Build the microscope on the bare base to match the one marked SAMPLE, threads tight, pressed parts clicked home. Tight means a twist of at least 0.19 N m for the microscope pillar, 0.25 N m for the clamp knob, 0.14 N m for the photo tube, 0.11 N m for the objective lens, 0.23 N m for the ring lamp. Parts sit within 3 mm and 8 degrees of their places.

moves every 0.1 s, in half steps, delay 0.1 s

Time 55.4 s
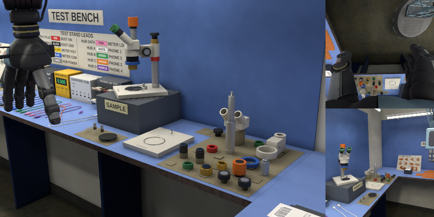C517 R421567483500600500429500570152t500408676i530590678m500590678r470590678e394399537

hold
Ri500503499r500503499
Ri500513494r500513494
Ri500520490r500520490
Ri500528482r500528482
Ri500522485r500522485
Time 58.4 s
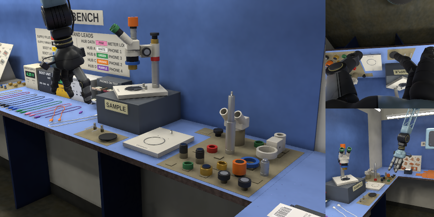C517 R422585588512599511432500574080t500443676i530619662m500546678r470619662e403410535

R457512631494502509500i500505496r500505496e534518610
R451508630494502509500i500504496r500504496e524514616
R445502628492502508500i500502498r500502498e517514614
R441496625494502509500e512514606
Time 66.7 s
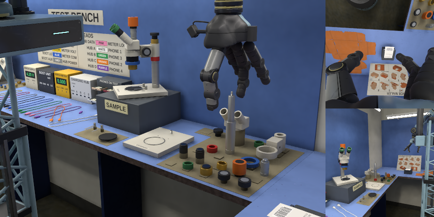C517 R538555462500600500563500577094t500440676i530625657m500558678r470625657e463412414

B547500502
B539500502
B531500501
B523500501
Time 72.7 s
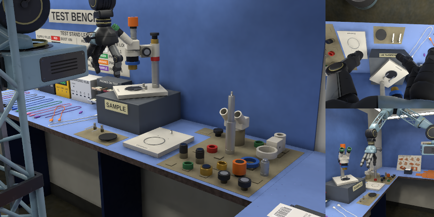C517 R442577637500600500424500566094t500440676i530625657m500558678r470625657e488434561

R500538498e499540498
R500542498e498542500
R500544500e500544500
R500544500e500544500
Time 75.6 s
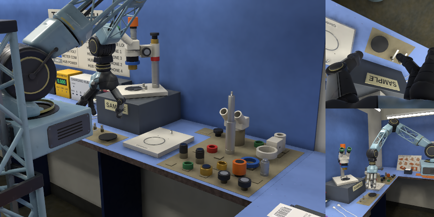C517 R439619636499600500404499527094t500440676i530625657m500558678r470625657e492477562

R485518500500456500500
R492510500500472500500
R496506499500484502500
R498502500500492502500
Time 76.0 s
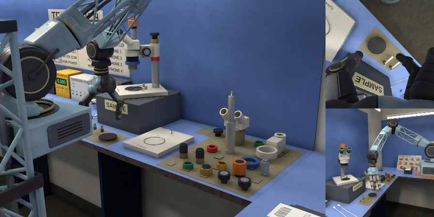C517 R436622636499600500400499499094t500440676i530625657m500558678r470625657e495482564

R500502500
hold
hold
R500500500
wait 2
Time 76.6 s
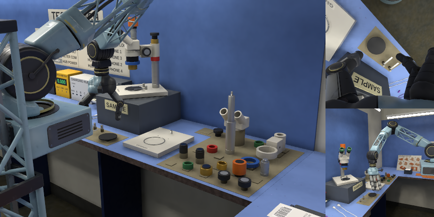C517 R436623636498600500400498497094t500440676i530625657m500558678r470625657e495483564

Re491490502
Re469470507
R498500500e450452512
Re441448514
Re439450513
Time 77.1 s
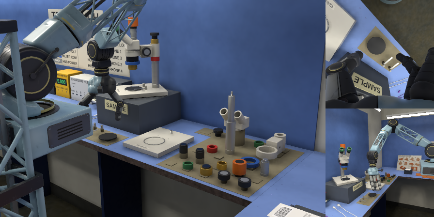C517 R436623636498600500400498497094t500440676i530625657m500558678r470625657e490478565

Re441456512
Re441460512
Re443464512
Re443466512
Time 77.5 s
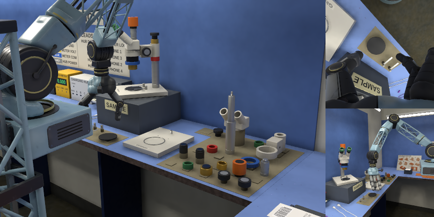C517 R436623636498600500400498497094t500440676i530625657m500558678r470625657e475467568

R500500500500498498500e446470511
Re446474511
Re448476512
R500498500e448476510
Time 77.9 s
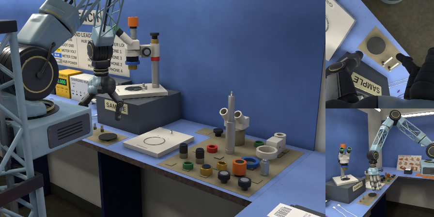C517 R436623636498600500400498497094t500440676i530625657m500558678r470625657e467463570

Re450480510
Re452482509
Re452484511
Re452486509
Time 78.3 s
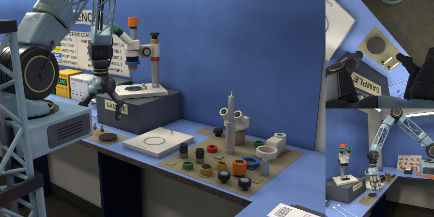C517 R436623636498600500400498497094t500440676i530625657m500558678r470625657e457459572

Re454488509
Re456490510
Re456490510
Re457492508
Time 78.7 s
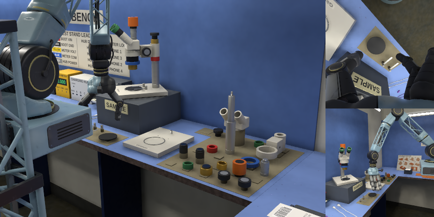C517 R436623636498600500400498497094t500440676i530625657m500558678r470625657e448456574

Re466494506
hold
hold
hold
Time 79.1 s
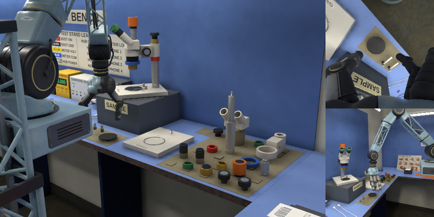C517 R436623636498600500400498497094t500440676i530625657m500558678r470625657e442455575

R504516501
R506532501
R512554503
R514566503
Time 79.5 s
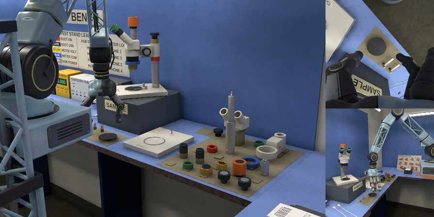C517 R437627637498600500400498497094t500440676i530625657m500558678r470625657e442457577

R512570503
R506564501
R502546500500500500500
R500528500
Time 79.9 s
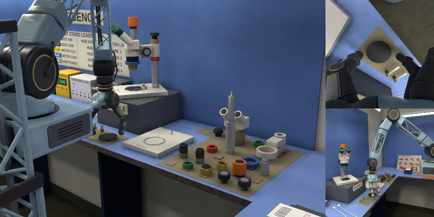C517 R439641637498600500400498497094t500440676i530625657m500558678r470625657e444466585

R500512500
hold
hold
Rt500502500m500498501
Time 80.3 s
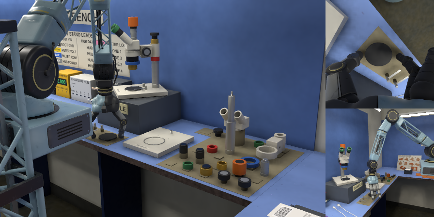C517 R439643637498600500400498497094t500440676i530625657m500558678r470625657e444469588

Rt500505500m500494501
Rt500508500m500491500
Rt500510500m500489500
Rt500509500m500495500
Rt500504500m500495500
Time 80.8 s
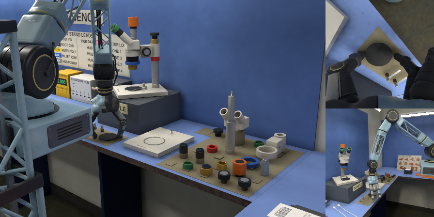C517 R439643637498600500400498497077t500448676i530625657m500548678r470625657e444469587

Rt500501500
Rt500505499i500495504m500488498r500495504
Rt500510499i500493506m500482497r500493506
Rt500511499i500493506m500481497r500493506
Rt500513498i500492506m500480497r500492506
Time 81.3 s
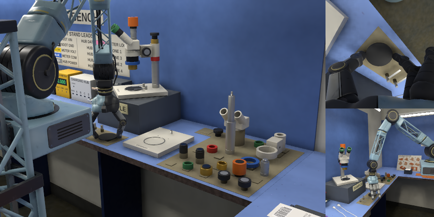C517 R439643637498600500400498497073t500449676i530619662m500546678r470619662e444469587

Ri500492506r500492506
Rt500513498i500492506r500492506
Ri500492505r500492505
Ri500492505r500492505
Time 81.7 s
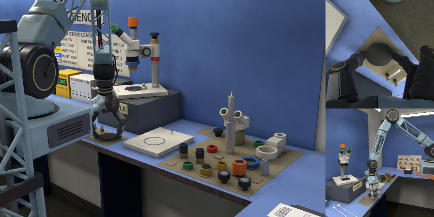C517 R439643637498600500400498497073t500450676i530610669m500546678r470610669e444469587

R500498500i500492505r500492505
R500486500i500492505r500492505
R504470499
R518458492
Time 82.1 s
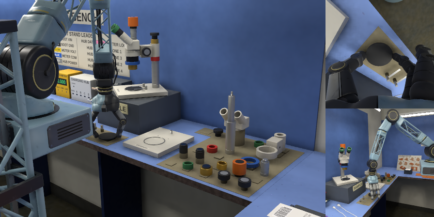C517 R439641637498600500400498497073t500450676i530601674m500546678r470601674e445468587

R539456483
R574466469
R604476456e561480454
R623488446
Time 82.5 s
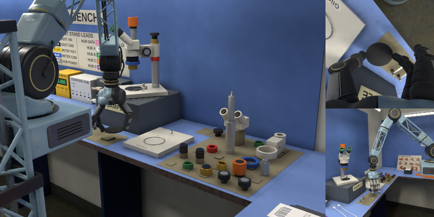C517 R449634633498600500400498497072t500450676i530599675m500546678r470599675e449462580

R627494447
R620500450
R609502453
R588502460
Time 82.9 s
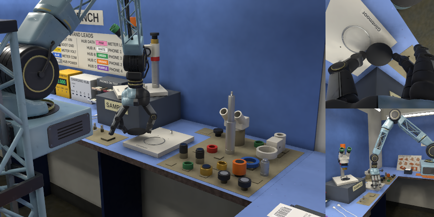C517 R474633622497600500400497497072t500450676i530599675m500546678r470599675e465461570

R569502470
R549502479
R530502487
R514500493
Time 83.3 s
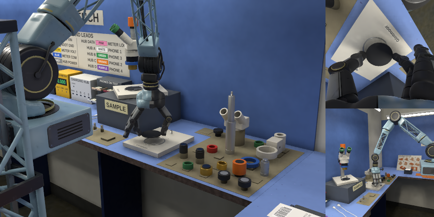C517 R487633617497600500400497497072t500450676i530599675m500546678r470599675e475462563

hold
Rt500496501i500522485m500513502r500522485
Rm500516503
hold
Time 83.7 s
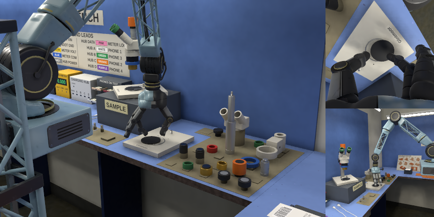C517 R488633616497600500400497497052t500459675i530609669m500534677r470609669e476462562

Ri500511491r500511491
Rt500499500m500501500
R500500500500498500500t500496500m500503500
R498502501498494500500t500493500m500507500
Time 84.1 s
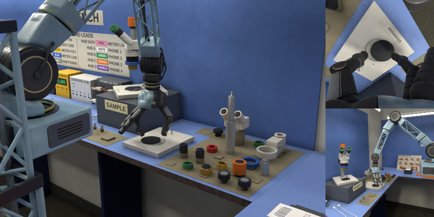C517 R488633616497600500400497497066t500455676i530624658m500543678r470624658e476462562

R496504501498492500500t500490500m500510500
R496506501498490501500t500488500m500511500
R496508499t500490500m500509500
R500514500
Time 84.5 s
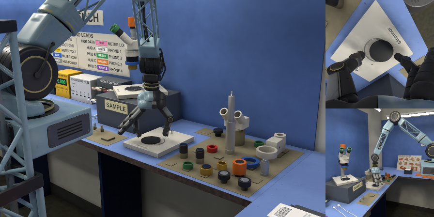C517 R487634617497600498400497491086t500444676i530625657m500554678r470625657e476463563

R500518500
R502516500
R508510500
R514504501
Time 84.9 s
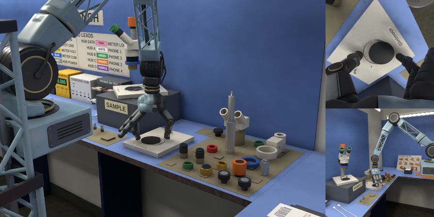C517 R487637616497600498400497491094t500440676i530625657m500557678r470625657e477465564

R516500502
R516500502
R515500500
R515500500
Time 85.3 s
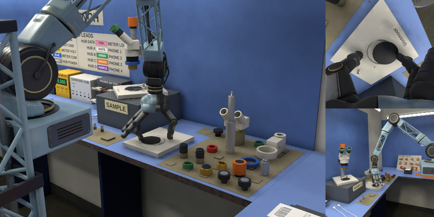C517 R490637617497600498400497491095t500440676i530625657m500558678r470625657e479466564

R510500501
hold
hold
hold
hold
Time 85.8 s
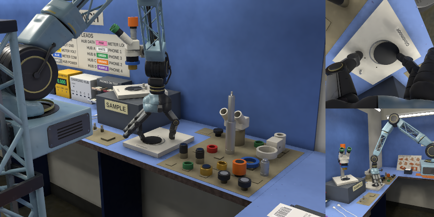C517 R492637617497600498400497491095t500440676i530625657m500559678r470625657e481467563

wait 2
Rm500499500
hold
R502498500
R506498500
R508498500
R509500498
R509500498
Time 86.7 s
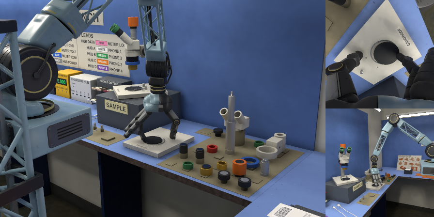C517 R493637617497600498400497491095t500440676i530625657m500558678r470625657e481467563

R509500498
hold
hold
hold
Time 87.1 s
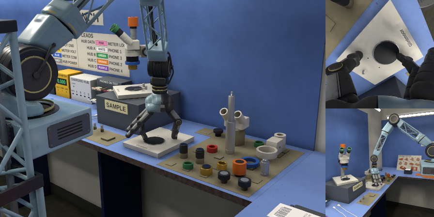C517 R494637617497600498400497491095t500440676i530625657m500558678r470625657e482467562

hold
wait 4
R498492500
R490488499
R469490498
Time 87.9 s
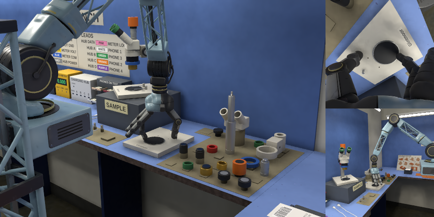C517 R494636617497600498400497491095t500440676i530625657m500558678r470625657e481466562

R445496496
R433498495
R431498495
R445500496
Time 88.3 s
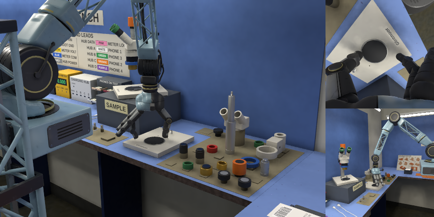C517 R483635616497600498400497491095t500440676i530625657m500558678r470625657e476464564

R459504498
R480510499
R492512498
R502510499
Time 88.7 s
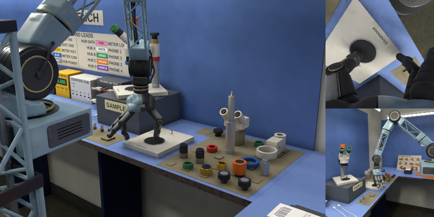C517 R476637615497600498400497491095t500440676i530625657m500558678r470625657e471462567

hold
R502500500
R500500502
R498500501
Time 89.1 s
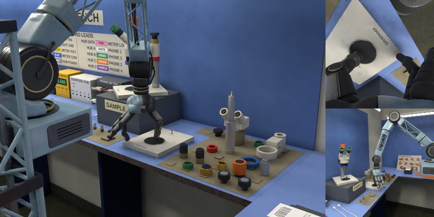C517 R477637615497600498400497491095t500440676i530625657m500558678r470625657e471463568

R496500499
hold
R500500498
R503500497
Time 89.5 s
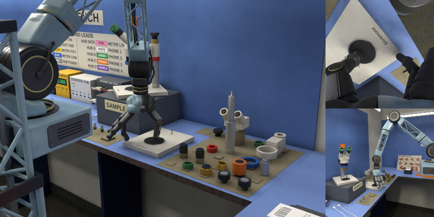C517 R476637615497600498400497491095t500440676i530625657m500558678r470625657e471463568

hold
R502502500
R500502502
hold
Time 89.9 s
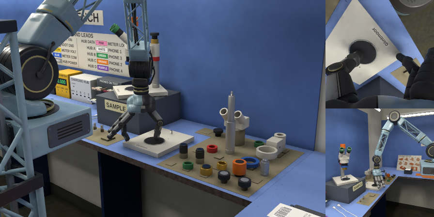C517 R477637615497600498400497491095t500440676i530625657m500558678r470625657e471463568

hold
hold
Rt500500501
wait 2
R500488500t500501500
R500474502
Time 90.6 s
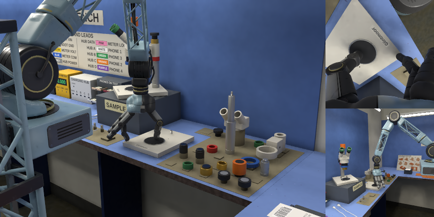C517 R476637615498600498400498491095t500439676i530625657m500558678r470625657e471463568

R497462505502502500500
R489460512504504501500m500498500
R468470527506510501500t500504500m500495500
R448482541508516502500t500507500m500492500
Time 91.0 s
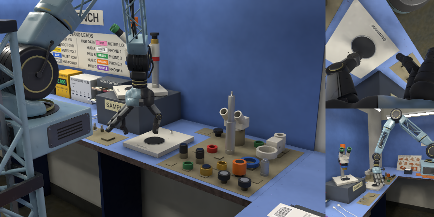C517 R475630617497600500400497493094t500440676i530625657m500557678r470625657e469459564

R420490554508516502500t500511500m500489500
R402494560506512501500m500488500
R397494567506510501500t500509500m500488500
R398494575506510501500t500509500m500488500e424502547
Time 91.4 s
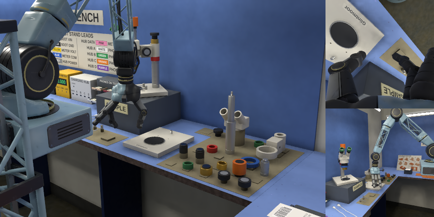C517 R459628628497600505400497503072t500450676i530625657m500545678r470625657e460457568

R405494583506510501500t500510500m500488500e426508547
R412496589506508500500t500512500m500488500
R424498588506506500500t500512500m500488500
R436496581506506501500t500513500m500489500
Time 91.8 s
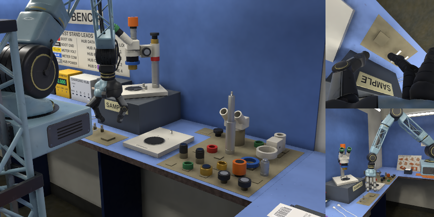C517 R440627645497600509401497510047t500461676i530625657m500531678r470625657e445458578

R448496565504506501500t500512500m500495500
R461498550t500504500m500499500
R473498534502502499500t500504498i500499501m500493498r500499501
R484498521502502500500t500502500i500500499m500498500r500500499
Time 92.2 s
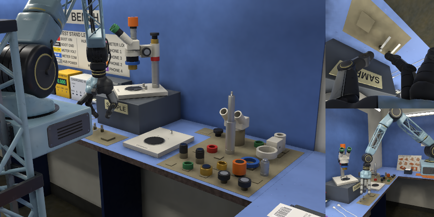C517 R430627658498599511401496513029t500472676i530625657m500524678r470625657e437462584

R494498509t500501500m500499500
R497500503502500500500t500505499i500499501m500495498r500499501
Rt500501500i500503498m500500501r500503498
Rm500500501
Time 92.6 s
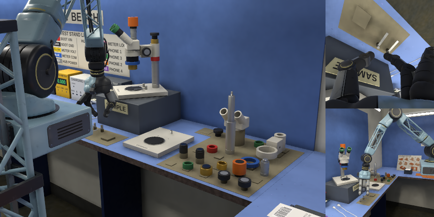C517 R428627660498599512401496514021t500475675i530622660m500519677r470622660e435463585

Rt500504499i500501499m500495499r500501499
Rt500500501i500502498m500501500r500502498
Rt500502500
Rr500503497
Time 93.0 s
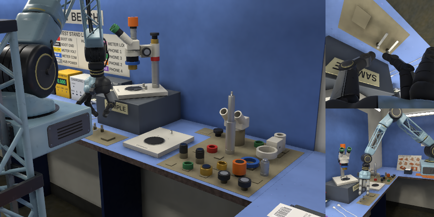C517 R428627660498599512401496514019t500476676i530622660m500518677r470622660e435463585

Ri500504497r500504497
hold
Ri500502498r500502498
R502510499500502500500
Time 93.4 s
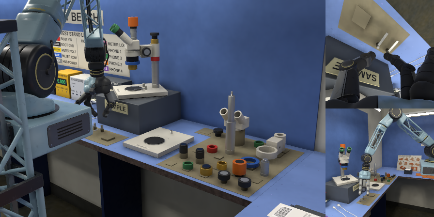C517 R428627660498599512401496514021t500476676i530624657m500521678r470624657e435463585

R504520499
R504532499500504502500
R504538499
R504540499
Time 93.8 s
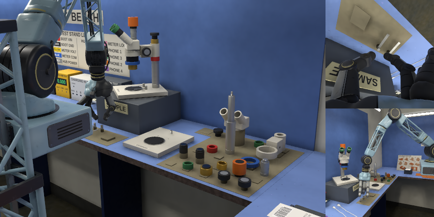C517 R429631660497599512401495516021t500476676i530625657m500521678r470625657e436465587

R502538500
R501528502
R502520499
hold
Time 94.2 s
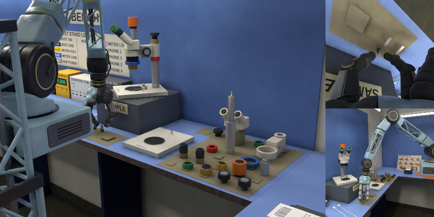C517 R429638660497599511401495516021t500476676i530625657m500521678r470625657e437470591

R500502500
hold
Rt500503500m500497500
Rt500504500m500495500
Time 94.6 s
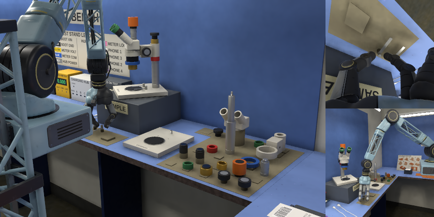C517 R430639660497599512401495516021t500477676i530625657m500521678r470625657e437471592

Rt500504500
Rt500504500m500495500
Rt500504500m500495500
Rt500504500m500495500
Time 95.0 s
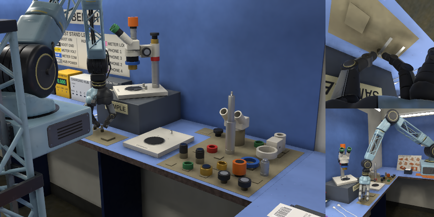C517 R430639660497599512401495516010t500481676i530625657m500515678r470625657e437471592

Rt500504500m500495500
Rt500504499i500499501m500493497r500499501
Rt500513494i500494505m500478489r500494505
Rt500522489i500493506m500466480r500493506
